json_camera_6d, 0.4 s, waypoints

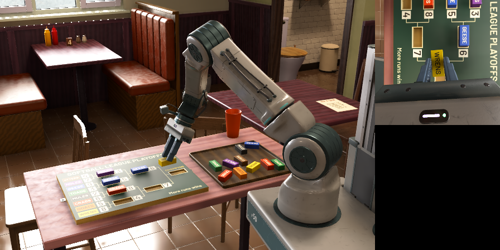R -67 106 1524, -41 90 10, -50 -32 80, 24. Base. Camera 748, -1 -93 -37
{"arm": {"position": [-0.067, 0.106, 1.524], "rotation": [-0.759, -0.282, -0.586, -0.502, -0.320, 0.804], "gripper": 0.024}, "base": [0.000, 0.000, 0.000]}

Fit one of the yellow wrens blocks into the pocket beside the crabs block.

{"arm": {"position": [-0.156, 0.174, 1.409], "rotation": [-0.785, -0.304, -0.540, -0.446, -0.326, 0.833], "gripper": 0.000}, "base": [0.000, 0.000, 0.000]}
